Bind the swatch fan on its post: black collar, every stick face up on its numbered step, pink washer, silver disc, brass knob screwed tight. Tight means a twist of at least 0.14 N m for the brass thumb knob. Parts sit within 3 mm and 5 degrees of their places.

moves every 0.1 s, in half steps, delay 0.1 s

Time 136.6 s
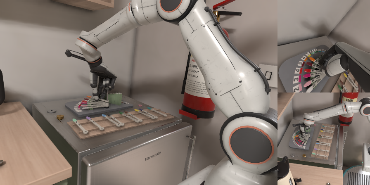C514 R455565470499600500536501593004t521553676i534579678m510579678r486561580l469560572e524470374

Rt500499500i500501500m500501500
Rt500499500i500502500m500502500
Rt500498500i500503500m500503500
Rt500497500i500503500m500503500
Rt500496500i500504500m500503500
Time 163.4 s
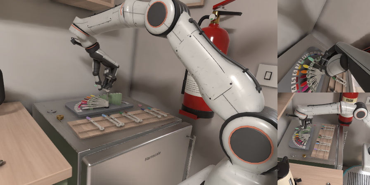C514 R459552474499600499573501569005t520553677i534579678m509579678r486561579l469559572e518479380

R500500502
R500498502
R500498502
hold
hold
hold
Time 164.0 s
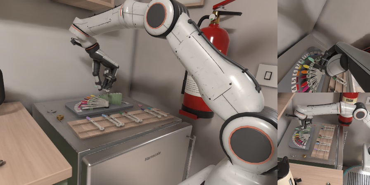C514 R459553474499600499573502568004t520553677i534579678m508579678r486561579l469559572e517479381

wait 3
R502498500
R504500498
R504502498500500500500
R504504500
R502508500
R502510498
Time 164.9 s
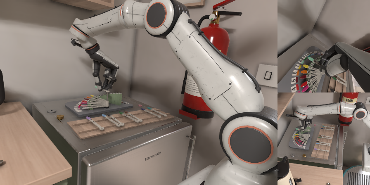C514 R459554474499600499573502568005t521553677i534579678m509579678r486561579l469559572e517479381

R502512498
R502510500
R502510500
R502512500
R502512500
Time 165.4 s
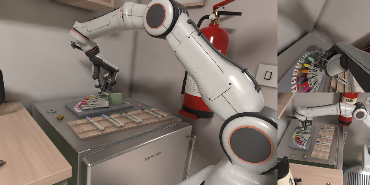C514 R459558474499600499573502568005t521553677i534579678m509579678r486561579l469559572e517480381

R502512500
R502510500
R502512500
R502512498
R502512498
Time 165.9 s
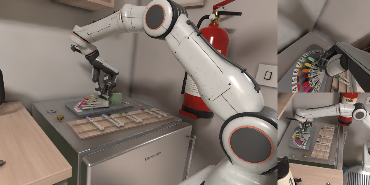C514 R459561474499600499573501568005t521553677i534579678m509579678r486561579l469559572e517480381

R502510500
R502510500
hold
hold
hold
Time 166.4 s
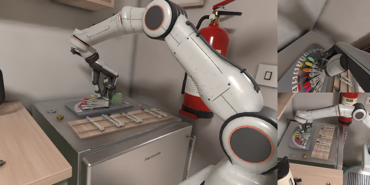C514 R459563474499600499573501568005t521553677i534579678m509579678r486561579l469559572e516480381

Rt501508498i499496499m500497499
Rt499500500i500500501m500499500
Rt500499500i500501500m500501500
Rt500499500i500502500m500502500
Rt500498499i500502499m500503499
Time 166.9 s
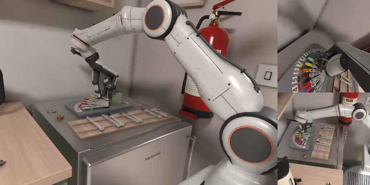C514 R459563474499600499573501568008t520551677i534580679m509581678r486561579l469559572e516480381

Rt500498500i500503500m500503500
Rt501496500i500504500m500504500r500500504l501498503
Rr500498505l500498504
Rr500497510l501497508
Rl500499505
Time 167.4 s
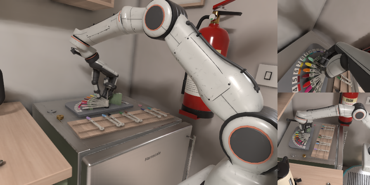C514 R459563474499600499573502568017t521547677i534585678m509585678r486558585l469557577e516480381

Rr500500505
Rt500501500r500500503l500500502
Rr500500503l501500502
Rr500500503l501500502
R502492498r500500502l501500502
R502480498
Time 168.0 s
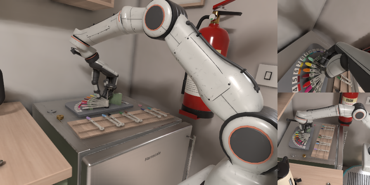C514 R459563474499600499573502568016t521548677i534585678m509585678r486558593l470556582e517480381

R502460500l500499502
R502438500
R516430486
R538432464
R561454443
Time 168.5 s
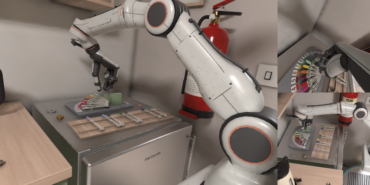C514 R461550472499600499573501568016t521548677i534585678m509585678r486558593l469555584e521474377

R575486430
R577514426500498498500t500501500i500498500m500499500
R582532423t501505499i499496499m500497499r500500499l501500499
R584542421t500501500i500499500m500499500r500500501l501500500
R584552421m500499500
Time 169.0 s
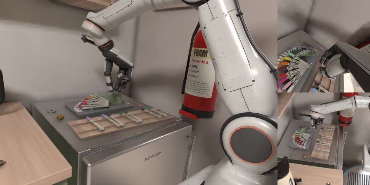C514 R481551453498600500572501569011t522550676i533582678m509584678r486557593l470555584e540457360

R575554428498500498500i500501500
R561552441
R543544459
R523536478
R509526493
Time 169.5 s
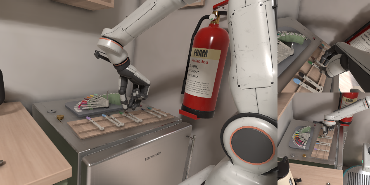C514 R497565438499600500572501569013t521549677i533583678m509583678r486557594l470555584e548453353

R502512498
hold
hold
hold
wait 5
R502508500500498500500
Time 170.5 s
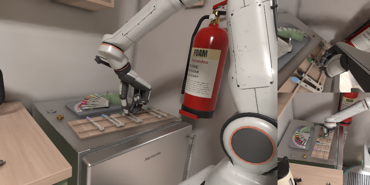C514 R498567437499600500572501569013t521549677i533583678m509583678r486557594l470555584e548453353

R502518500
R504520500
R502516500
R502508500
hold
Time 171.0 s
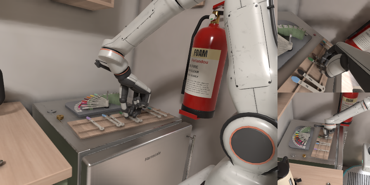C514 R498571438500600500572501570012t521549677i533583678m509582677r486557594l470555584e546454355

R506502503
R507500505m501502501
R509500507m501503501
hold
R502502500
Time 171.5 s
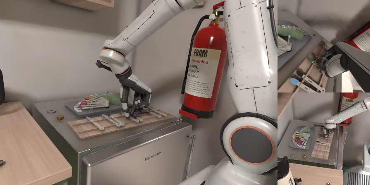C514 R499571439500600499572501570012t521549677i533583678m509582677r486557594l470555584e547454355

R498504496m500503501
R498506496m500503502
R498508496
R500510498
R502510498t500503500i500498500m500500501
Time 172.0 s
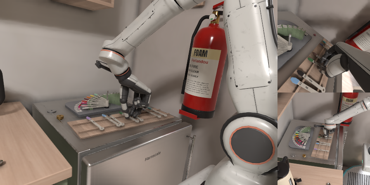C514 R498572438500600500572500570013t521549677i533583678m509585679r486557594l470555584e546454355

R502506500t500505500i500496500m500494499
Rt500505500i500495500m500493499
Rt500505500i500495500m500494500
R502502498t500503499i500499499m500499499r500500499
Rt501508497i499498499m499498498r500500497l500500498
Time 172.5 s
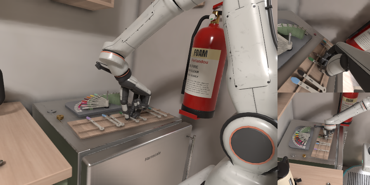C514 R498573438499600500572501570006t521552678i534579678m509580679r486557594l470555584e546454355

Rt501512496i499496498m499496497r500500496l501500496
Rt501513496i499495498m499494497r500500496
Ri499494498r500500496l501501496
Rr500500496l501501496
Rr500500496
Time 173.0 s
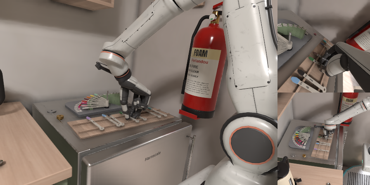C514 R498573438499600500572501570005t521553677i533580678m509580678r486557588l471556579e546454355

R502498500r499501496l500501497
R502486500r499501496l500501497
R500470500
R491446509r500501496l500501497
R479426524500504500500
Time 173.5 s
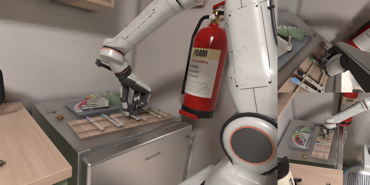C514 R497567439499600500572501570005t521553677i533580678m509580678r486558582l470558574e547454354

R461406542500508500500
R447402556500510500500r499502499l500501499
R434424569500512500500
R427452574500514500500
R427478574500514500500r500502499
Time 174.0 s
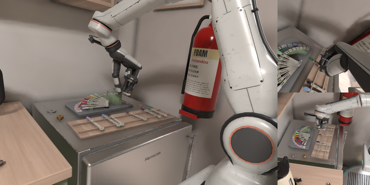C514 R482546454500600500578501562005t521553677i533580678m509580678r485560580l469559572e536460364

R431492572500512502500
R436502569500512502500
R440504563502510502500
R447508554502508502500
R458512545502508502500
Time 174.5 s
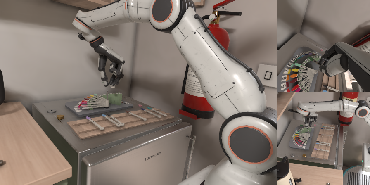C514 R465546472500600499585501553005t521553677i533580678m509580678r486561579l469559572e517480382

R477522527
R493524509
R500514502
hold
hold
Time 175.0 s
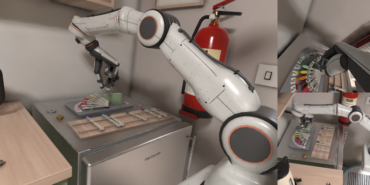C514 R461550475499600499586501552005t521553677i533580678m509580678r486561580l469559572e514486385

hold
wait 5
R502502498500502500500t500513496i499493498
R500504498t501514495i499493497
R502506498t501515495m500494497
R504504500
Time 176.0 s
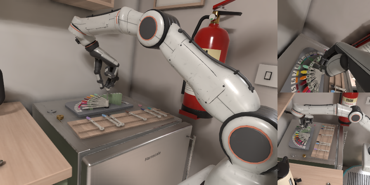C514 R461551475499600499586501551005t521553676i534579678m509580678r486561580l469559572e513487386

R502502500i498493498
R500502500
hold
R502500500
hold
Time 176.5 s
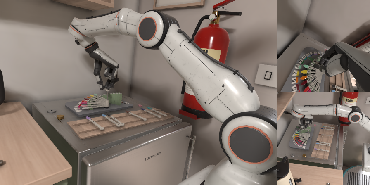C514 R461552475499600499586501551005t521554676i533579678m509580677r486561580l469559572e513487386

hold
hold
R502498502
hold
hold
hold
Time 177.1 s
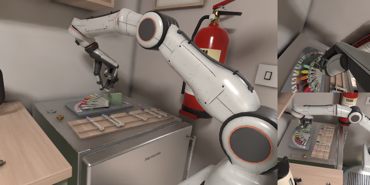C514 R461553475499600499586501551005t520554676i533579678m509580677r486561580l469559572e513488386

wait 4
R502498498
hold
R502502498
R504504498
R502508498
R502510498
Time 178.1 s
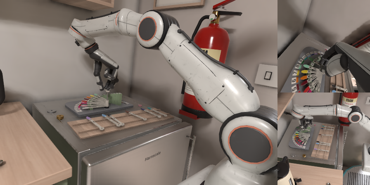C514 R461554475499600499586501551005t521554676i533579678m509580677r486561579l469559572e513487386

R502512498
R502512500
R502512500
R502512498
R504510498
